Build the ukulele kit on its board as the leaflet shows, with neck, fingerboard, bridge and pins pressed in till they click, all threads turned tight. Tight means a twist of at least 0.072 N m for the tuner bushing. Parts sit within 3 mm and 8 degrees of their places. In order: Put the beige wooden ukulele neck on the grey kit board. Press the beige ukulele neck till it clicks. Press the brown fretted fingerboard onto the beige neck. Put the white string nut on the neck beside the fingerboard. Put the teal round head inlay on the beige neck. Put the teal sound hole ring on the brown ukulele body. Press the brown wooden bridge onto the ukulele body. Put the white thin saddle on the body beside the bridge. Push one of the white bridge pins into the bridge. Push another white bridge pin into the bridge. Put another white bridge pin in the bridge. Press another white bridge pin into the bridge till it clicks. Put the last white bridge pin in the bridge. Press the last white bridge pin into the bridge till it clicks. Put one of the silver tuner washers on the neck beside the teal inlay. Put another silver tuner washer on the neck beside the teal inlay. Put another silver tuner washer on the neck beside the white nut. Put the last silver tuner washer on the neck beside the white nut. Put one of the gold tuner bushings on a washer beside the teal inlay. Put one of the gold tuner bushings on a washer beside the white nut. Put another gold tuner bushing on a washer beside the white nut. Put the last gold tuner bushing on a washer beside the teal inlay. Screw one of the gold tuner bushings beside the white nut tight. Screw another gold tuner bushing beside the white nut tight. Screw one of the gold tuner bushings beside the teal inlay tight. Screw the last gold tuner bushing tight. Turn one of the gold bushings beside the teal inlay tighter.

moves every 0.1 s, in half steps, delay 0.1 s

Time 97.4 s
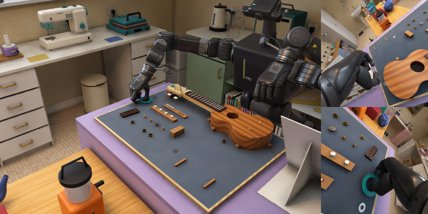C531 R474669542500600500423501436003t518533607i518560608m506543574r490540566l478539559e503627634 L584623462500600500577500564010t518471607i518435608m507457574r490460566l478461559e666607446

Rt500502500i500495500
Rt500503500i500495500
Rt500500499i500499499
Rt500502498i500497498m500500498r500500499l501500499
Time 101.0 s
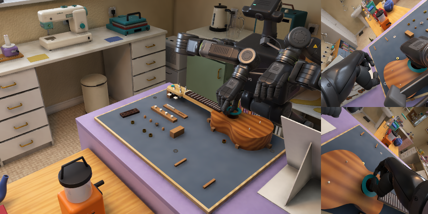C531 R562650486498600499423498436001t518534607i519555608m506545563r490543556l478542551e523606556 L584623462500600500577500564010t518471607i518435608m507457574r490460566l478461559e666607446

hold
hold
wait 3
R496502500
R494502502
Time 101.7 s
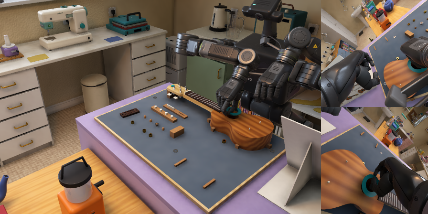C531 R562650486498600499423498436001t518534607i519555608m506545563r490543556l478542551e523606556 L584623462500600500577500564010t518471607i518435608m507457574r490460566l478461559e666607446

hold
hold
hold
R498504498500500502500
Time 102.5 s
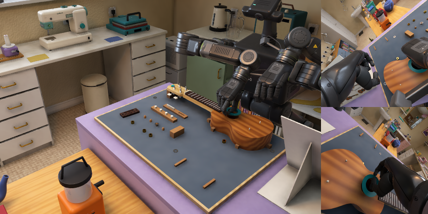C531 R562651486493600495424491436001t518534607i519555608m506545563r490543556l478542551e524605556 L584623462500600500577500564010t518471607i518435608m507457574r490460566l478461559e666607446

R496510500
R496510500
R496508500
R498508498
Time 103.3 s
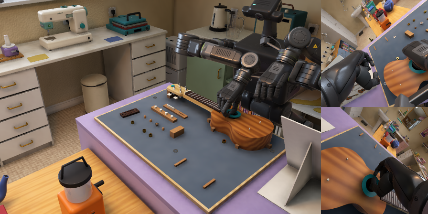C531 R563653486492600495424491436001t518534607i519555608m506545563r490543556l478542551e523606556 L584623462500600500577500564010t518471607i518435608m507457574r490460566l478461559e666607446

R498508500504500496500
R498508498506500494500
R496508498508500492500
R496508498508500492500
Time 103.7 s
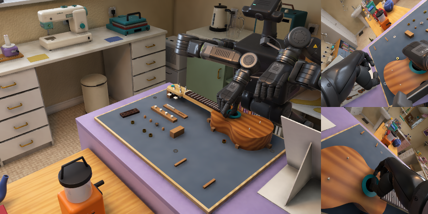C531 R563654486495600498424495436001t518534607i519555608m506545563r490543556l478542551e523607556 L584623462500600500577500564010t518471607i518435608m507457574r490460566l478461559e666607446

R496510498506500492500
R496508498504500494500
R496508498502500496500
hold
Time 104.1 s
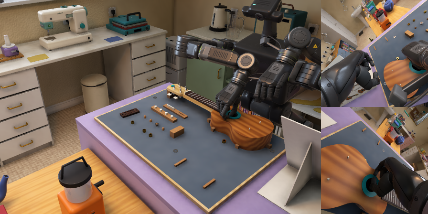C531 R563655486500600502423501436001t518534607i519555608m506545563r490543556l478542551e523608556 L584623462500600500577500564010t518471607i518435608m507457574r490460566l478461559e666607446

R498506500
R498506500
hold
hold
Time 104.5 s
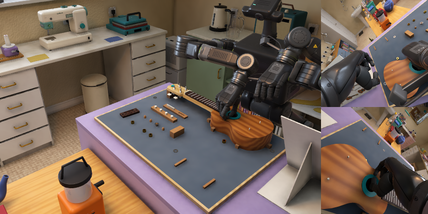C531 R563656486500600502423501436001t518534607i519555608m506545563r490543556l478542551e522609556 L584623462500600500577500564010t518471607i518435608m507457574r490460566l478461559e666607446

hold
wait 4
Rt500503499i501497499
Rt500500501i500499500
Rt500499500i500501500
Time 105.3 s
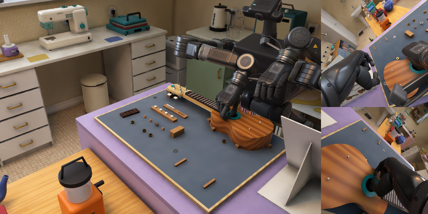C531 R563656486500600502423501436001t518534607i519555608m506545563r490543556l478542551e522609556 L584623462500600500577500564010t518471607i518435608m507457574r490460566l478461559e666607446

Rt500498500i499502500
Rt500497500i499503500
Rt500496500i499504500
Rt500495500i499510500m500499504r500498503l501498502
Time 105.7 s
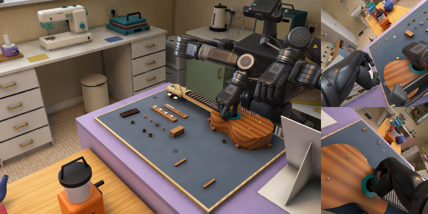C531 R563656486500600502423501436005t518531607i518558607m506545563r490543556l478542551e522609556 L584623462500600500577500564010t518471607i518435608m507457574r490460566l478461559e666607446

Rt500498499i499510500m500500506r500499503l500499503
Ri499508500m500500506r500498506l501498506
Rt500501500i500502500m500500506
Ri500498500m500499505r500500504l500500503 L488504503500504500500t499506500i499494500
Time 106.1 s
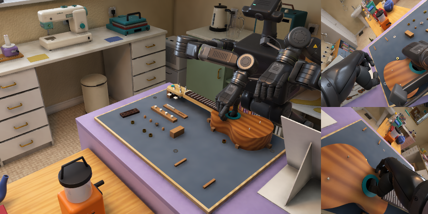C531 R563656486500600502423501436012t518529606i517567607m506545570r490541562l479539557e522609556 L584623462500600500577500564010t518471607i518435608m507457574r490460566l478461559e666607446

Rm500499504r500500502l500500502 L470510506498512498500t499510500i499490500
R496494502r500500502l500500502 L444520511496526498500e480494499
R490480507 L419530516494542496500e460498496
R475468525r500500502 L399538521494554496500e448502495
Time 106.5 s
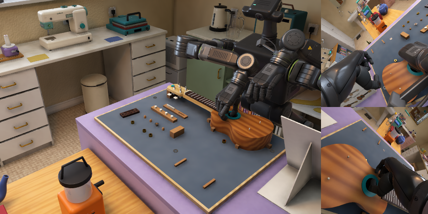C531 R562654487500600502423501436010t518529607i518565607m506544574r490541565l478539559e522608556 L575626463501600498586500551024t517480607i517426608m506457574r490460566l478461559e660607445

R455464552r500499501 L385542524492560496500
R434468580e453454591 L377546526490564499500
R423474594e450454611 L373548527490566499500
R419476600 L375548527490566501500
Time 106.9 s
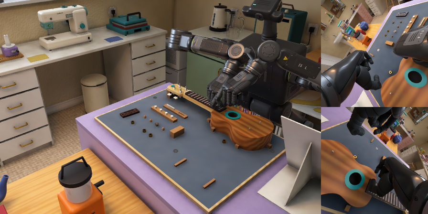C531 R552648500500600501423501436010t518529607i518565607m506544574r490540566l478539559e514602572 L553634468502600491599499512025t517480607i517425608m506457574r490460566l478461559e643610444

R417476602 L377546526490566503500
R415478603 L377548526490566505500
R417478600 L377546524490566505500
R417478600500500500500 L377548522490566505500e402526535
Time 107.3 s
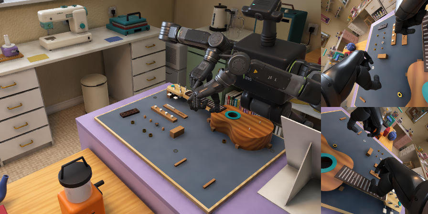C531 R536643520500600501423501436010t518529607i518565607m506544574r490540566l478539559e505603597 L529643473496599485595499468025t517480607i517425608m506457574r490460566l478461559e623616448

R417478600 L377548522492566506500e398528545
R417478600 L381546522492564506500e401528555
R419478600 L387544520492560508500e401528565
R419478598 L401542515494554508500e412520571
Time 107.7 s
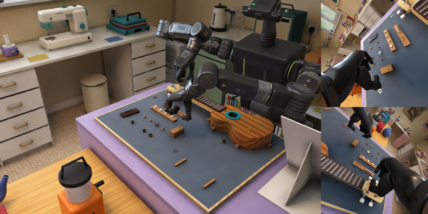C531 R519638541500600500423500436010t518529607i518565607m506544574r490540566l478539559e503609624 L506651478486598484573499431025t517480607i517425608m506457574r490460566l478461559e601623460

R419478598 L416538508496544508500
R421476598500500500500 L440536503496530506500
R421478596 L464532498498516504500
R421478594 L482526495498506502500
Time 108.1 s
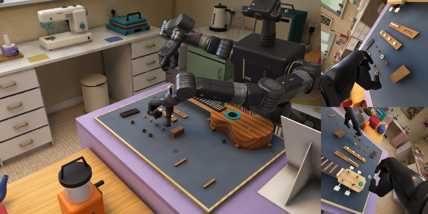C531 R506634558500600500424500436010t518529607i518565607m506544574r490540566l478539559e508614642 L495657480479597486556500417025t517480607i517425608m506457574r490460566l478461559e589625471

R425480590 L490514493
R432482582
R443484567500500500500 L494502492500500500500
R457488550
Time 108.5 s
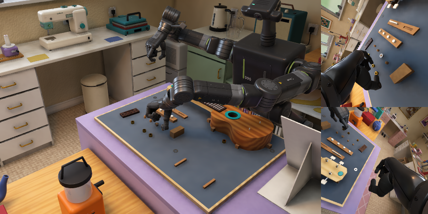C531 R491630576500600500424500435010t518529607i518565607m506544574r490540566l478539559e515620656 L494659480478596486555500416025t517480607i517425608m506457574r490460566l478461559e587626474

R468492536
R481496519
R490500507
hold
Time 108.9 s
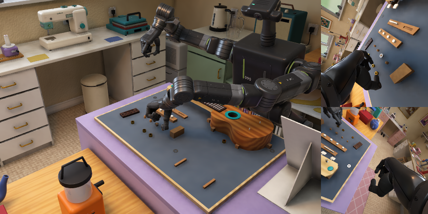C531 R486628583500600500424500435010t518529607i518565607m506544574r490540566l478539559e518622661 L494659480478597486555500416025t517480607i517425608m506457574r490460566l478461559e587626474

hold
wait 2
R500500496
R502498494
hold
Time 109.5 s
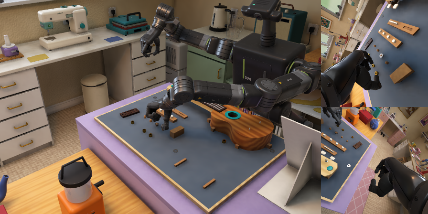C531 R486628583500600500424500435010t518529607i518565607m506544574r490540566l478539559e518622661 L494659480478597486555500416025t517480607i517425608m506457574r490460566l478461559e587626474

hold
hold
hold
L494502496 B500494500
B500484500
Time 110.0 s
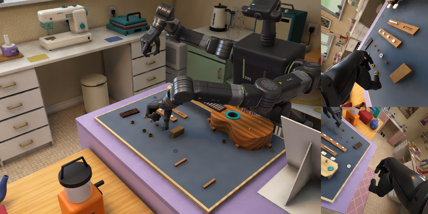C531 R486627582500600500424500435010t518529607i518565607m506544574r490540566l478539559e518622660 L494659480478597486555500416025t517480607i517425608m506457574r490460566l478461559e587626474

B500471499
L490502503 B500459499
B500450499
B501446500
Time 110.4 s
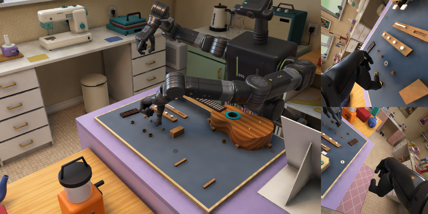C531 R478627593500600500424500436010t518529607i518565607m506544574r490540566l478539559e511622669 L485659491478596486555500416025t517480607i517425608m506457574r490460566l478461559e580626482

B501444500
B501444501
B500449501
B500455501
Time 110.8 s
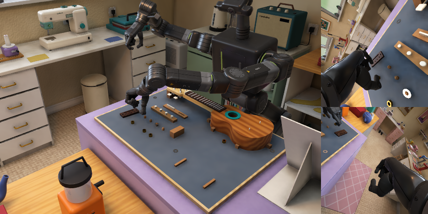C531 R462628611500600500423500436010t518529607i518565607m506544574r490540566l478539559e496622687 L470659509478597486555500416025t517480607i517425608m506457574r490460566l478461559e565626500

B500466500
B500477500
B500489500
hold
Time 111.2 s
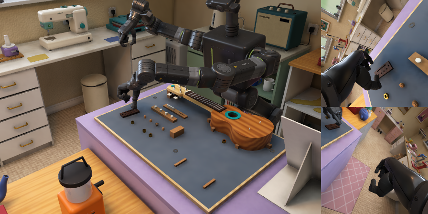C531 R454628621500600500423500436010t518529607i518565607m506544574r490540566l478539559e486622699 L462659519478597486555500416025t517480607i517425608m506457574r490460566l478461559e556626512

hold
hold
L494500500
hold
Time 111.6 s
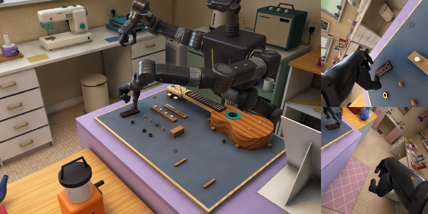C531 R454627621500600500424500436010t518529607i518565607m506544574r490540566l478539559e486622699 L462659519478597486555500416025t517480607i517425608m506457574r490460566l478461559e556626512

hold
hold
hold
L494488496
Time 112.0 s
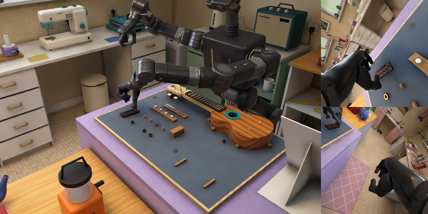C531 R454628621500600500423500436010t518529607i518565607m506544574r490540566l478539559e486622699 L462659519478597486555500416025t517480607i517425608m506457574r490460566l478461559e556626512

L494480498
L492498500
L492528498
L490540499
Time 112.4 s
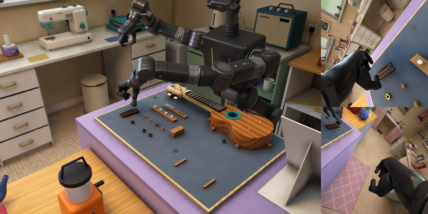C531 R454627621500600500423500436010t518529607i518565607m506544574r490540566l478539559e486622699 L461659520478597486555500416025t517480607i517425608m506457574r490460566l478461559e555626513

L492532496
L494518496
hold
hold
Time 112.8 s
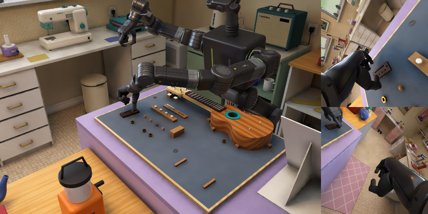C531 R454627621500600500423500436010t518529607i518565607m506544574r490540566l478539559e486622699 L461663520478597486555500416025t517480607i517425608m506457574r490460566l478461559e555628512

hold
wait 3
L494502492
hold
hold
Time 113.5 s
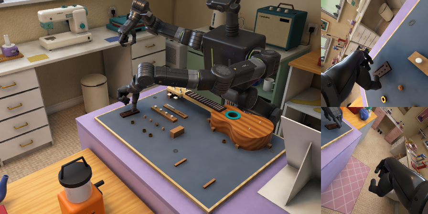C531 R454627621500600500423500436010t518529607i518565607m506544574r490540566l478539559e486622699 L461663519478597486555500416025t517480607i517425608m506457574r490460566l478461559e555628512

hold
L496512492
L495522490
L497530488
L495526488
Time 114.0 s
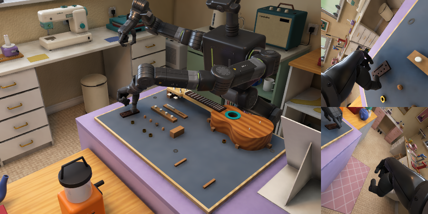C531 R454627621500600500423500436010t518529607i518565607m506544574r490540566l478539559e486622699 L461665519478597486555500416025t517480607i517425608m506457574r490460566l478461559e555629512

L495524490
L494518494500502498500
L496512496
L494504496500500500500t500497500i500503500
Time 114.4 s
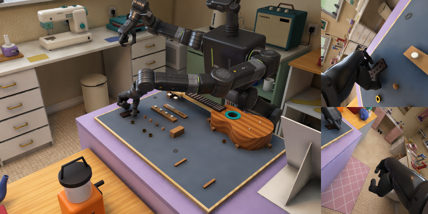C531 R454627621500600500423500436010t518529607i518565607m506544574r490540566l478539559e486622699 L461669518479597486554500416025t517480607i517425608m506457574r490460566l478461559e555632513

Lt500495500i500505500
Lt500496500
Lt501497500i501505500
Li501505500
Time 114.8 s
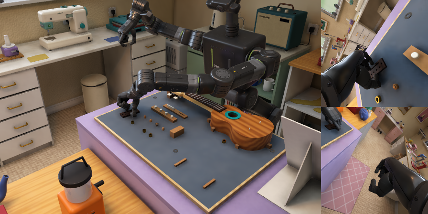C531 R454627621500600500423500436010t518529607i518565607m506544574r490540566l478539559e486622699 L461669518478597486554500416018t517476607i517430608m506457574r490460566l478461559e555632512

Lt501498500i501505500
Lt500500499i500502499
L496504494t500495498i501505497m500500497r500500498l501500498
Lt500490496i501510495r500500497
Lt501489496i502510495m500500497l501500497
